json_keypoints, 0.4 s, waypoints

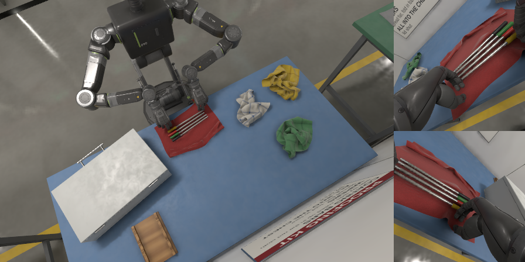R 477 -124 865, 1 0 -100, 100 0 1, 14, tips 15 33 124, 24 62 126, 6 61 125, -10 40 66, -21 39 60. L 466 85 865, 0 1 -100, -100 -1 0, 14, tips 15 -32 124, 24 -61 125, 7 -61 126, -10 -40 66, -22 -39 60. Base. Camera 1054 -152 2019, -36 12 -92, 46 88 -6
{"right": {"points": [476.4, -124.3, 985.1, 460.4, -124.5, 865.0, 494.1, -124.4, 865.3], "thumb": [14.6, 32.7, 124.2], "index": [24.0, 61.9, 125.7], "middle": [6.5, 60.9, 124.9], "ring": [-10.2, 40.3, 66.2], "little": [-21.4, 38.9, 59.6]}, "left": {"points": [465.8, 84.6, 985.0, 449.0, 84.9, 865.0, 483.0, 85.4, 865.1], "thumb": [15.1, -32.3, 124.1], "index": [23.9, -61.3, 125.5], "middle": [6.9, -61.1, 125.6], "ring": [-9.7, -39.9, 65.7], "little": [-21.6, -39.0, 59.5]}, "base": [0.0, 0.0, 0.000]}

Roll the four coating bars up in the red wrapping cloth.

{"right": {"points": [462.6, -124.4, 984.0, 445.4, -124.9, 864.0, 480.8, -124.8, 864.1], "thumb": [15.6, 30.7, 124.2], "index": [23.9, 60.9, 125.5], "middle": [6.6, 61.0, 125.0], "ring": [-10.3, 40.7, 65.8], "little": [-20.6, 38.9, 59.6]}, "left": {"points": [458.5, 84.0, 984.0, 441.3, 84.4, 864.0, 475.5, 84.9, 864.0], "thumb": [15.1, -31.8, 124.5], "index": [23.9, -61.3, 124.8], "middle": [6.0, -61.1, 124.6], "ring": [-9.7, -39.9, 65.8], "little": [-21.3, -39.1, 59.6]}, "base": [-0.1, 0.0, 0.000]}
